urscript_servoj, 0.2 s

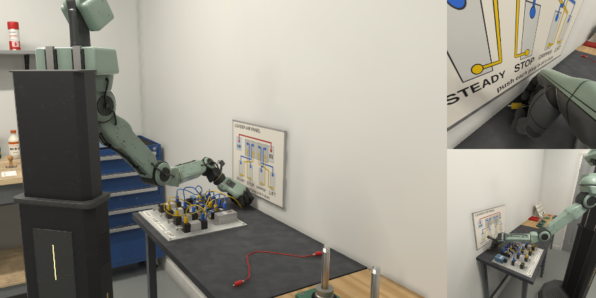R joints 19 39 50 -42 -68 111, 746 -367 2, 45 -18 -87, -36 -93 0, 12, tips 22 34 129, 23 79 130, 8 53 90, -13 48 80. Torso joints 668. Base. Camera -1187 -768 651, 95 24 -19, 25 -97 0
servoj([0.3355, 0.6815, 0.8795, -0.7270, -1.1875, 1.9298])
rq_move(227)
set_thumb([0.022, 0.034, 0.129])
set_index([0.023, 0.079, 0.130])
set_middle([0.008, 0.053, 0.090])
set_ring([-0.013, 0.048, 0.080])
set_torso([0.668])
set_base([0.000, 0.000, 0.0000])

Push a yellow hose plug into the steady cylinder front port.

servoj([0.3388, 0.7071, 0.8013, -0.7386, -1.1385, 1.9573])
rq_move(233)
set_thumb([0.022, 0.038, 0.128])
set_index([0.024, 0.075, 0.129])
set_middle([0.008, 0.053, 0.089])
set_ring([-0.013, 0.048, 0.079])
set_base([0.000, 0.000, 0.0004])
